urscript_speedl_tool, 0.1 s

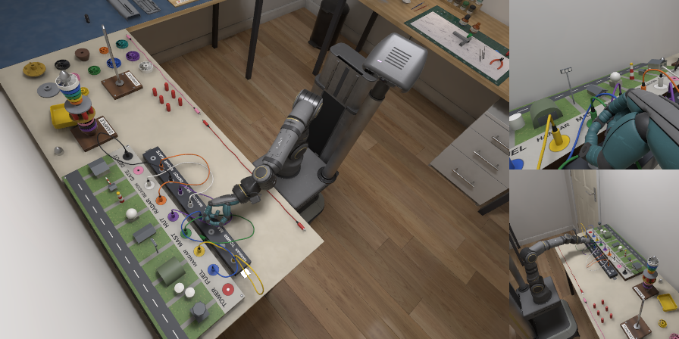R -9 913 369, -23 57 -79, -97 -7 24, 0, tips 15 34 90, 16 42 91, 5 37 54. Base. Camera 987, 11 84 53, 99 -13 0

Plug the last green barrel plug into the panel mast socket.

speedl(in_tool([0.082, -0.115, -0.122, -0.39, -0.25, 0.37]), a=5)
rq_move(255)
set_thumb([0.000, 0.042, -0.002])
set_index([0.000, -0.044, 0.008])
set_middle([0.000, 0.000, 0.000])
set_base([0.000, 0.000, 0.00])
